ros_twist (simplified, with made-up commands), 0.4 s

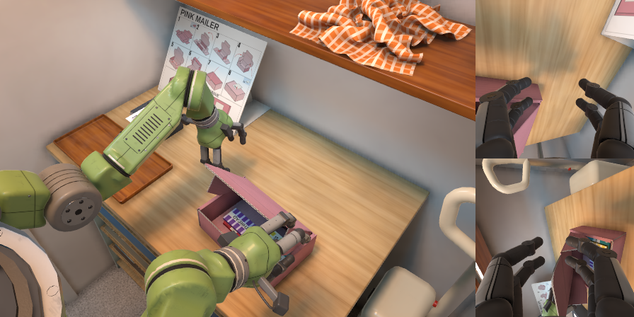R 455 -158 1026, 85 -7 -51, -50 15 -85, 35, tips 18 -26 146, 18 25 146, -18 25 147, -18 -25 146. L 618 147 923, 35 -7 -93, 91 24 33, 74, tips 18 45 146, 18 -45 147, -18 -45 146, -18 45 147. Base. Camera 147 -325 1580, 51 48 -71, 68 -73 0

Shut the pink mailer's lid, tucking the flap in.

right_twist: {linear: {x: 0.023, y: 0.155, z: 0.023}, angular: {x: -0.17, y: 0.04, z: 0.09}}
right_gripper: {position: 0.035}
right_thumb: {thumb_x: 0.000, thumb_y: 0.000, thumb_z: 0.000}
right_index: {index_x: 0.000, index_y: 0.000, index_z: 0.000}
right_middle: {middle_x: 0.000, middle_y: 0.000, middle_z: 0.000}
right_ring: {ring_x: 0.000, ring_y: 0.000, ring_z: 0.000}
left_twist: {linear: {x: 0.107, y: -0.177, z: -0.016}, angular: {x: 0.17, y: 0.40, z: -0.58}}
left_gripper: {position: 0.074}
left_thumb: {thumb_x: 0.000, thumb_y: 0.000, thumb_z: 0.000}
left_index: {index_x: 0.000, index_y: 0.000, index_z: 0.000}
left_middle: {middle_x: 0.000, middle_y: 0.000, middle_z: 0.000}
left_ring: {ring_x: 0.000, ring_y: 0.000, ring_z: 0.000}
cmd_vel: {linear: {x: 0.000, y: 0.000}, angular: {z: 0.000}}
